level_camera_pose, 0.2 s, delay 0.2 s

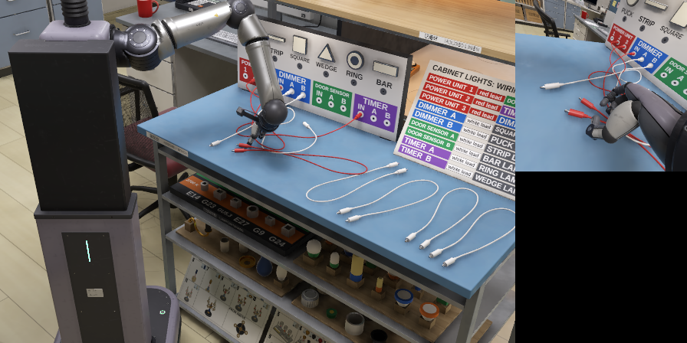R -13 901 1650, -44 89 9, 21 0 98, 12, tips 14 22 90, 14 57 92, 6 36 62, -8 34 56. Base. Camera 1796, 1 52 85, 100 -1 0
R497725663456589509521500598012t500500500i500500500m500500500r500500500 B500500500

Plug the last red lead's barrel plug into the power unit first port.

R494728663455589509519500598012
